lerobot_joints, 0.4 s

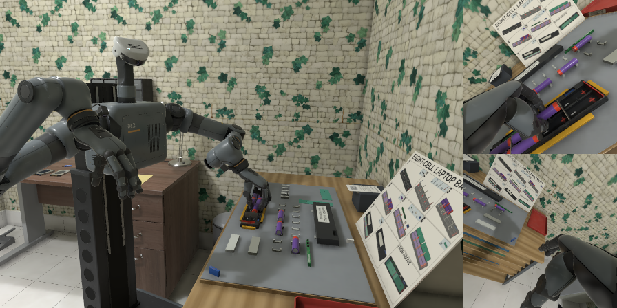R joints -13 66 50 119 -102 96 -172, 398 -404 237, 0 -1 -100, 100 -1 0, 96, tips 17 -13 122, 29 106 123, 6 107 125, -18 107 121. L joints 54 53 -69 123 30 -90 96, 541 89 40, 1 -1 -100, -96 -26 -1, 15, tips 17 -32 124, 25 -63 124, 6 -64 125, -14 -43 56. Torso joints 602. Base. Camera 922 -881 461, -43 87 -22, 89 45 2
{"right_j1.pos": -13.0, "right_j2.pos": 66.2, "right_j3.pos": 50.3, "right_j4.pos": 119.4, "right_j5.pos": -102.1, "right_j6.pos": 95.6, "right_j7.pos": -172.3, "right_grip.pos": 100, "right_thumb_x.pos": 16.9, "right_thumb_y.pos": -12.7, "right_thumb_z.pos": 121.9, "right_index_x.pos": 29.1, "right_index_y.pos": 106.0, "right_index_z.pos": 123.5, "right_middle_x.pos": 5.6, "right_middle_y.pos": 107.0, "right_middle_z.pos": 124.6, "right_ring_x.pos": -18.0, "right_ring_y.pos": 106.8, "right_ring_z.pos": 121.1, "left_j1.pos": 53.9, "left_j2.pos": 52.9, "left_j3.pos": -68.7, "left_j4.pos": 123.5, "left_j5.pos": 30.4, "left_j6.pos": -90.1, "left_j7.pos": 95.8, "left_grip.pos": 15, "left_thumb_x.pos": 16.7, "left_thumb_y.pos": -32.4, "left_thumb_z.pos": 123.6, "left_index_x.pos": 25.0, "left_index_y.pos": -63.1, "left_index_z.pos": 124.1, "left_middle_x.pos": 5.6, "left_middle_y.pos": -63.9, "left_middle_z.pos": 124.5, "left_ring_x.pos": -13.5, "left_ring_y.pos": -42.7, "left_ring_z.pos": 56.4, "t1.pos": 601.8, "forward.pos": 0.0, "left.pos": 0.0, "turn_left.pos": 0.0}

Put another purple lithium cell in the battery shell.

{"right_j1.pos": -12.9, "right_j2.pos": 66.4, "right_j3.pos": 50.3, "right_j4.pos": 119.2, "right_j5.pos": -102.0, "right_j6.pos": 95.7, "right_j7.pos": -172.2, "right_grip.pos": 100, "right_thumb_x.pos": 16.8, "right_thumb_y.pos": -12.7, "right_thumb_z.pos": 121.9, "right_index_x.pos": 29.1, "right_index_y.pos": 105.9, "right_index_z.pos": 123.5, "right_middle_x.pos": 5.6, "right_middle_y.pos": 107.0, "right_middle_z.pos": 124.6, "right_ring_x.pos": -18.0, "right_ring_y.pos": 106.8, "right_ring_z.pos": 121.1, "left_j1.pos": 55.1, "left_j2.pos": 53.3, "left_j3.pos": -68.9, "left_j4.pos": 123.8, "left_j5.pos": 32.0, "left_j6.pos": -90.3, "left_j7.pos": 95.9, "left_grip.pos": 21, "left_thumb_x.pos": 16.7, "left_thumb_y.pos": -30.4, "left_thumb_z.pos": 123.7, "left_index_x.pos": 25.0, "left_index_y.pos": -67.1, "left_index_z.pos": 124.7, "left_middle_x.pos": 5.6, "left_middle_y.pos": -67.4, "left_middle_z.pos": 124.3, "left_ring_x.pos": -13.3, "left_ring_y.pos": -41.9, "left_ring_z.pos": 56.7, "t1.pos": 600.5, "forward.pos": 0.0, "left.pos": 0.0, "turn_left.pos": 0.0}
